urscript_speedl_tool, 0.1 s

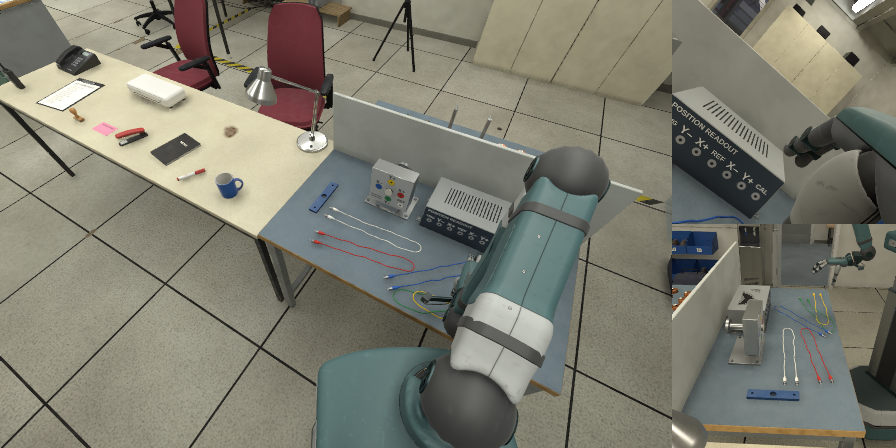R 363 784 395, 23 88 42, 49 -48 73, 96, tips 15 -12 123, 21 106 124, 4 106 125. Base. Camera 1010, 0 81 59, 100 0 0

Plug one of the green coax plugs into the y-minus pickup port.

speedl(in_tool([0.000, 0.000, 0.000, 0.00, 0.00, 0.00]), a=5)
rq_move(0)
set_thumb([0.000, 0.000, 0.000])
set_index([0.000, 0.000, 0.000])
set_middle([0.000, 0.000, 0.000])
set_base([0.239, 0.000, 0.00])
